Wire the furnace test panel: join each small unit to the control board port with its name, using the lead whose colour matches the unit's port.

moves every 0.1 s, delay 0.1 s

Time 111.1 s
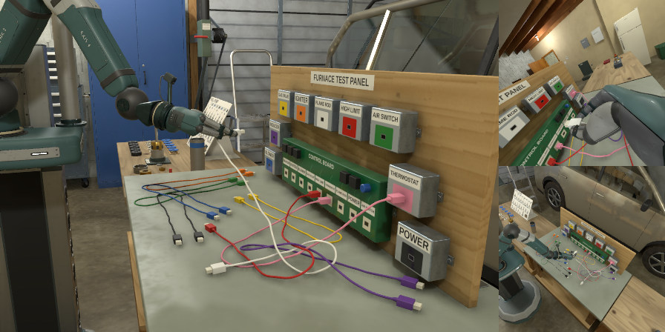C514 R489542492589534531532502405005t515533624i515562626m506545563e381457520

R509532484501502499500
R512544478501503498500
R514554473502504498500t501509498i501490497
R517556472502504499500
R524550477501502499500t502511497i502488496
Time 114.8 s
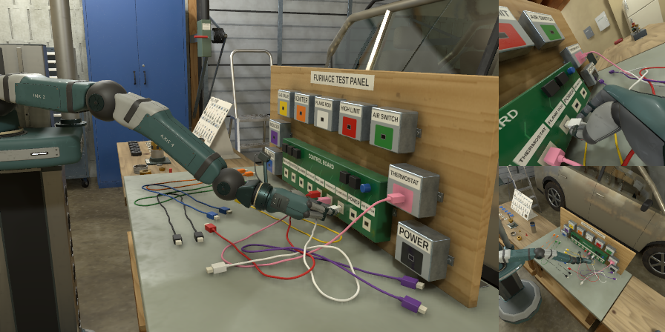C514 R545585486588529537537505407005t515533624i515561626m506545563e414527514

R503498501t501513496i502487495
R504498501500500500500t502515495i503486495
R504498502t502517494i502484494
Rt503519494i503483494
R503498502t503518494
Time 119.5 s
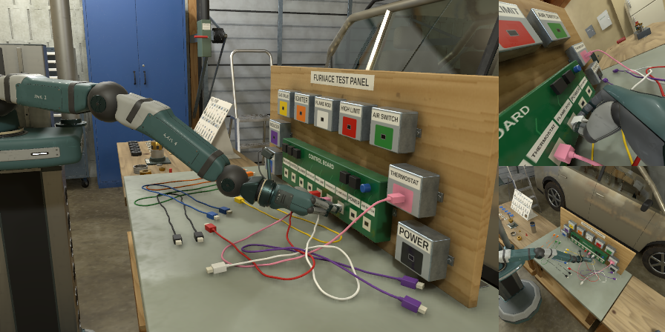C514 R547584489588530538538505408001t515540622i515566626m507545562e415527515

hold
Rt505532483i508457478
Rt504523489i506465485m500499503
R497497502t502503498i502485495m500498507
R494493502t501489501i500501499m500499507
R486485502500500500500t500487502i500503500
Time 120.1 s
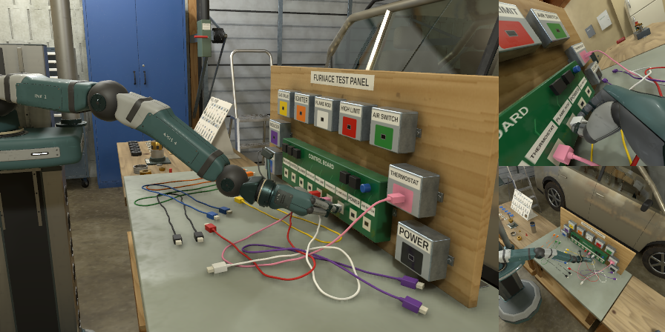C514 R547584489588530538538505408002t515537623i515565626m507543567e415527515

R477479501t500487502m500500504
R476480502500501500500t500491501i500503500m500500503
R481486502t500496500i500502500
R490492502500500500500t500499500m500500502
Rm500500502
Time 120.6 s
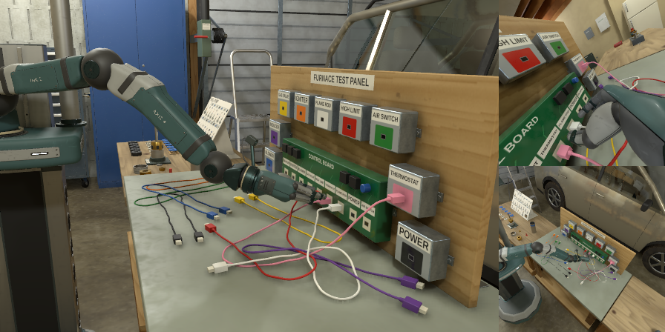C514 R537575489588530537537505407019t515523625i515570626m507543572e413507515

hold
hold
R499500500
hold
R495500499
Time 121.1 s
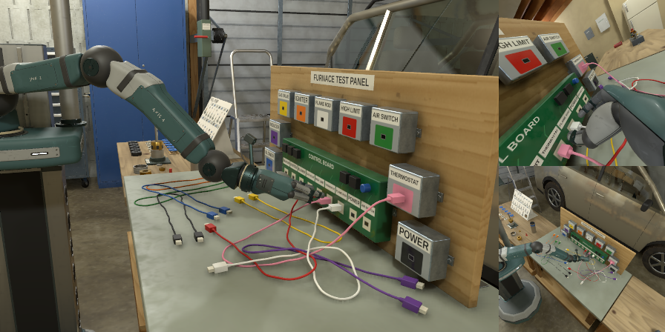C514 R537576489588530537537505407018t515523625i515570626m507543574e413507515

R488500496500501500500
R475499492500502500500
R460499487500503500500
R448500484500504500500
R441500482500505500500
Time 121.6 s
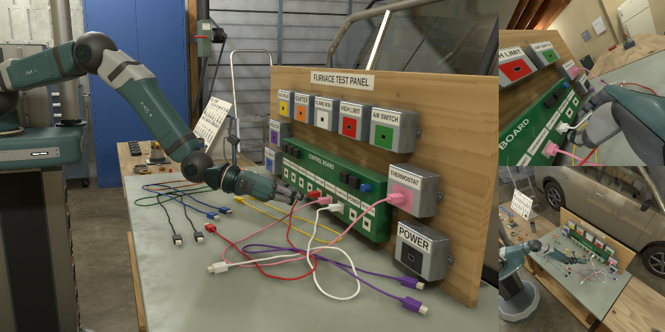C514 R521576484590530533533504406018t515523625i515570626m507543574e408495512

R442499487496504503500
R448499497491500507500
R459499512484495513500
R471499529476487520500
R481498542469480525500
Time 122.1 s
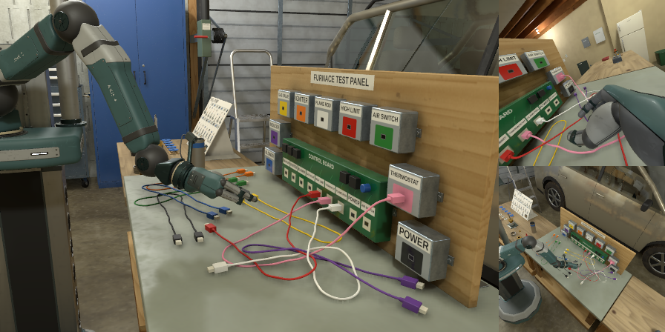C514 R496576485581551528538489408018t515523625i515570626m507543574e400479512

R486499550465474527500
R488500554464470527500
R488500555464467526500
R488501556464463525500
R488502557465461523500
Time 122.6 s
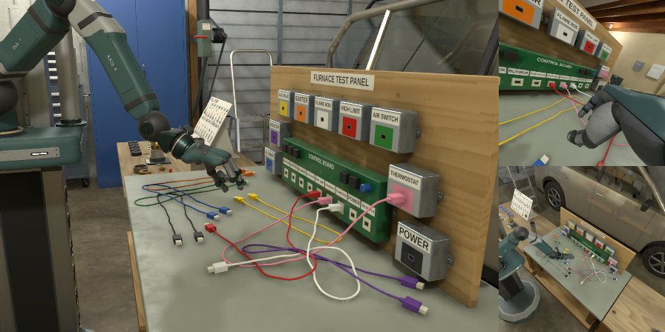C514 R487578511535593510587472458018t515523625i515570626m507543574e393466525

R490502557467459521500
R493503556470459518500
R503505551475463514500
R518507544482471510500
R533509535489480506500
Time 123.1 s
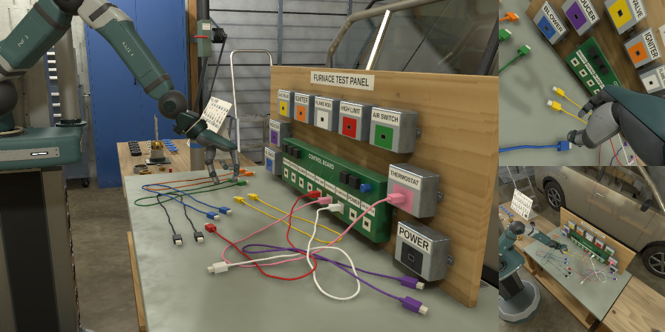C514 R485580533512597477596494527018t515523625i515570626m507543574e392464535

R544510527495489503500
R541508519499495501500
R529505512
R516502507
R508501504
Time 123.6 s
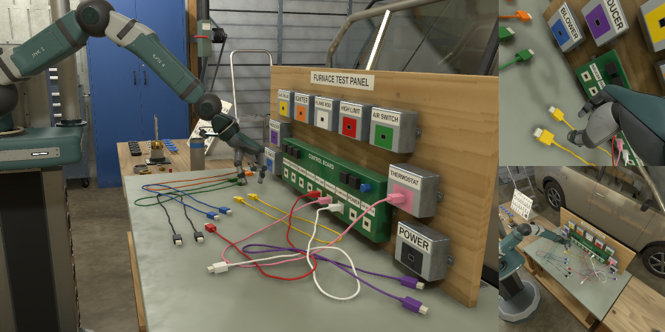C514 R503584543511595472591501541018t515523625i515570626m507543574e403477540

hold
hold
R500499500
hold
hold
R500500500
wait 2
R499505503498497499500
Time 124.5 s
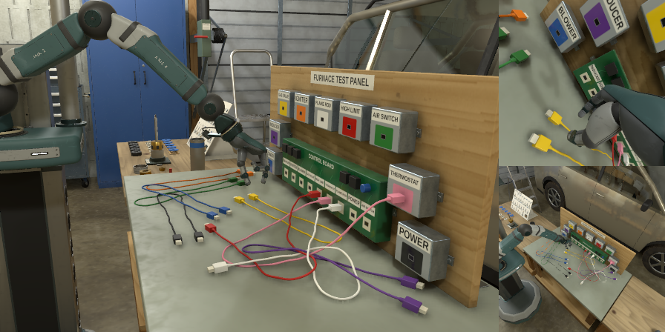C514 R504584544512595473591501541018t515523625i515570626m507543574e404478540

R498511506497495498500
R497517508496494498500
R497521509496493498500
R498521507497495498500
R499517504498497499500
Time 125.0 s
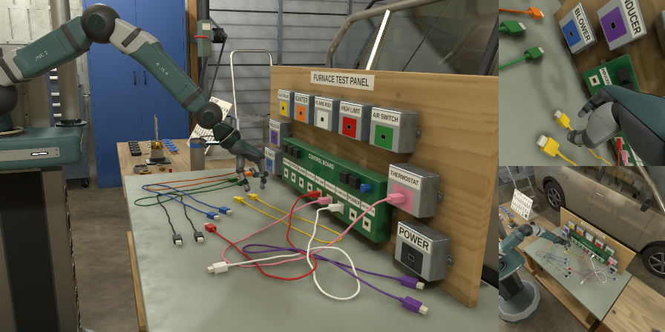C514 R503592547517593468587501549018t515523625i515570626m507543574e406482542

R499511502
R499506501
R499503500
hold
hold
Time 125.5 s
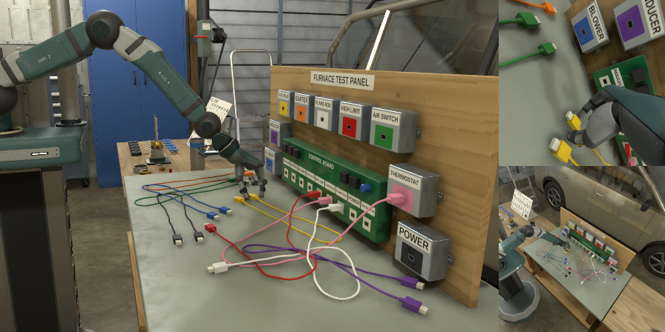C514 R503596548518593468586501550018t515523625i515570626m507543574e407484543

Rt500506500i500494500
hold
Rt500506500i500494500
Rt500505500i500494500
Rt500505500i500494500
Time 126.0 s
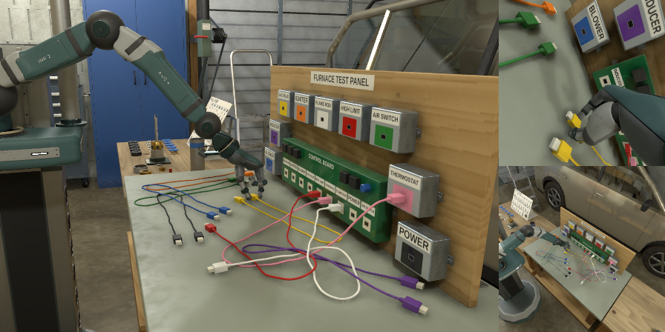C514 R503596548518593468586501550009t515530625i515564626m507543574e407484543

Rt500505500i501494500
Rt500502499i500497499
Rt500506498i501493498m500500499
R500500500t501510496i502490496m500500497
Rt501512496i502489496
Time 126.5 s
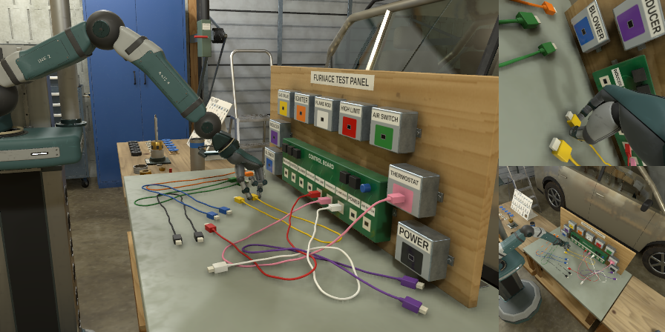C514 R503596548518593468586501550005t515532625i515561626m507543573e407484543

Rm500500497
Rt501511497i501489497m500500497
Rm500500497
Rm500500497
hold
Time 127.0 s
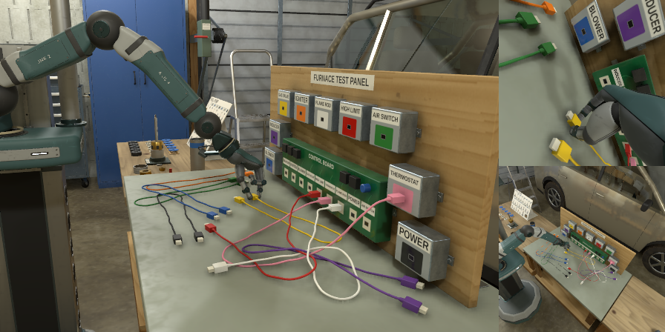C514 R503596548518593468586501550005t515532624i515560626m507544568e407484543

R500499499505506502500t501509498i502490497m500500497
R502499498513516505500t500508498i501491497m500500497
R503499496521527507500i501492497m500500497
R503500495527536507500t501507498i501493498m500501498
R501500495527537504500
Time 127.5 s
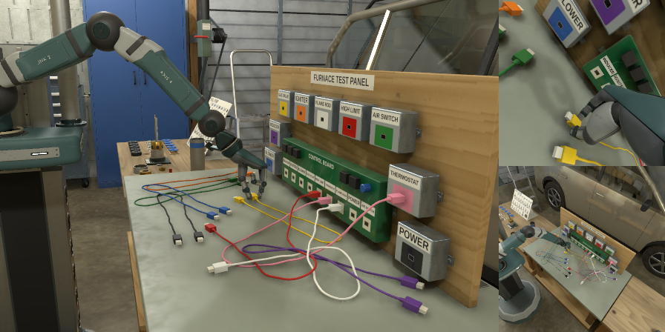C514 R504596547502600491599499517005t515532624i515560625m507544564e408486541

R499501496523531500500m500501500
R498502496519526498500i501493498
R498502496518524497500t502506499m500500501
R498503496521526494500
R496504496527531489500t501506499m500499501
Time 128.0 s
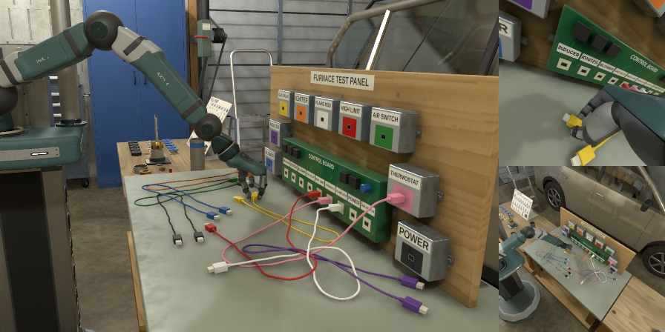C514 R504596547511596527594499466006t515532624i516560626m507545564e408485539

R495505496530532484500i501494498
R494506497530528480500m499500501
R494507498527522478500
R495508498524516478500
R496508498521512478500
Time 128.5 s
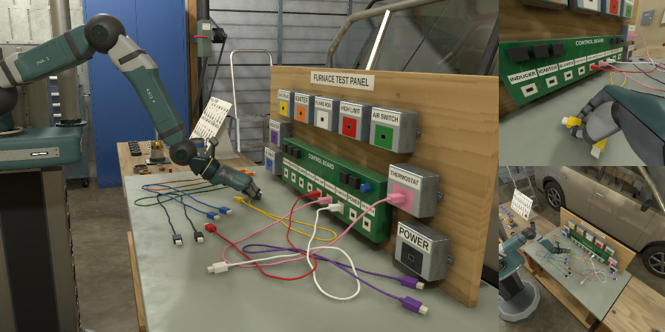C514 R503597546553566553571500429005t516532625i516561626m506544565e409487537

R497507499518508480500
R497506499512505485500
R497506500506502493500
R498507500
hold
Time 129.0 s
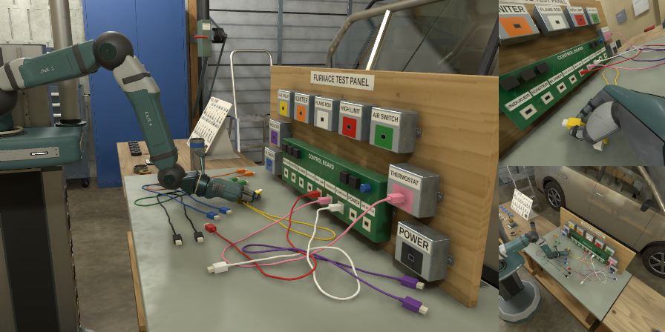C514 R503596546572538558563500422006t515532625i516561625m506545565e413498537

hold
R498505501t500510497i501489497m500499502
R497503500t501516494i502483494m500499501
R493499499t502519493i503481493m500500499
R486495497501501499500
R476485493t502518494m500501498
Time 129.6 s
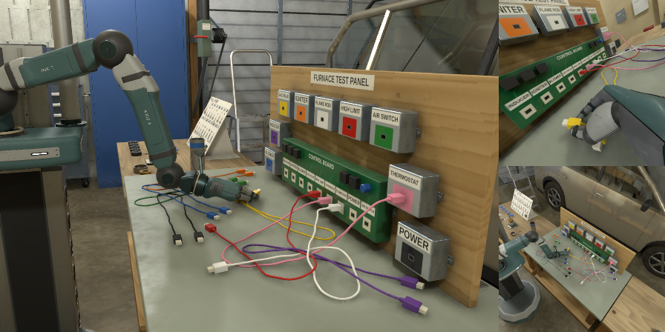C514 R501596546572539558563501422004t515533624i516560625m506544565e413496537

R467476489500502499500t502515495i503483494
R462471484500503499500t502516495i503482494m500500499
R461469480500504500500t502518494i504481493m500500499
R469471472501506500500i503481493
R479474463501508501500
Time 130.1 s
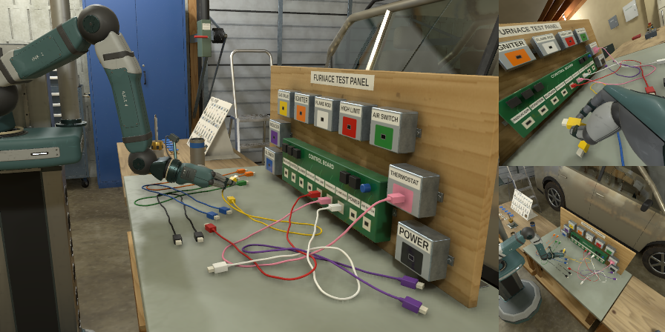C514 R483583537575538554558501419005t515533624i517560626m506545563e406482534

R491479453502510501500
R500483447502511501500
R504486448502510501500
R505487453502509501500
R503490465502507501500
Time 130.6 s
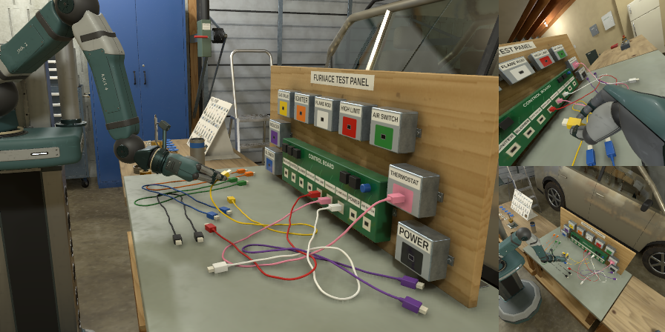C514 R482572510584537540542505409005t515533624i516560626m506545563e397471522

R501494476501505500500
R500498487
R500499495
R500500499
hold
hold
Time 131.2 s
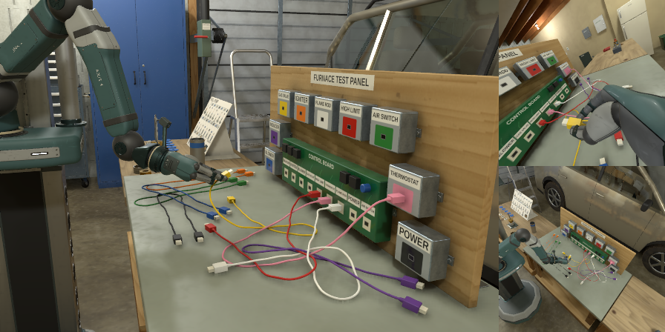C514 R482571504585537537538506408005t515533624i516560626m506545563e395470520

hold
B496500500
B485500500
B470500499
B456500499
B447500499
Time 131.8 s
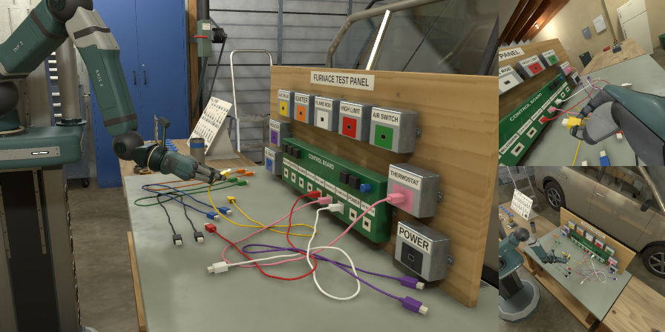C514 R480571511585537537537506407005t515533624i516560626m506545563e392470530

B443500498
B443500498
B450500498
B461500499
B476500499
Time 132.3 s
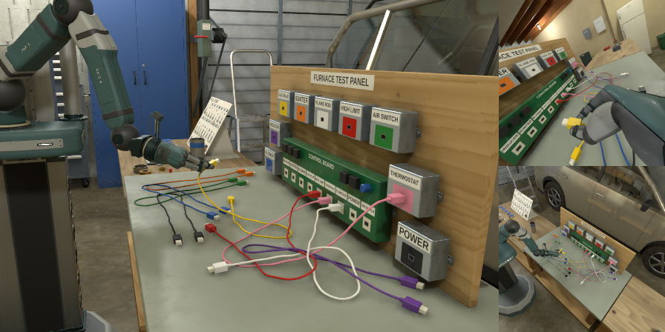C514 R470571538586537536537506407005t515533624i516560626m506545563e383470555

hold
hold
hold
hold
hold
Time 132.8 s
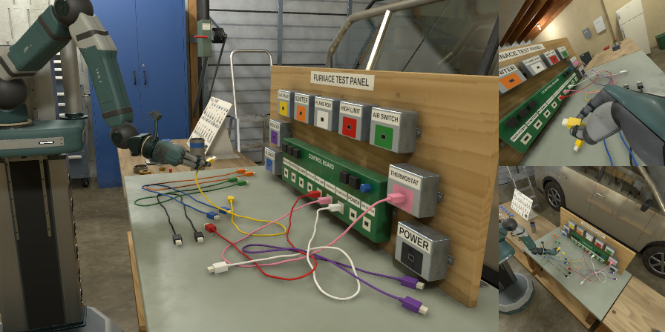C514 R469571540586537536537506407005t515533624i516560626m506545563e382470557

hold
hold
hold
R504502494500501500500
R509504485501502500500
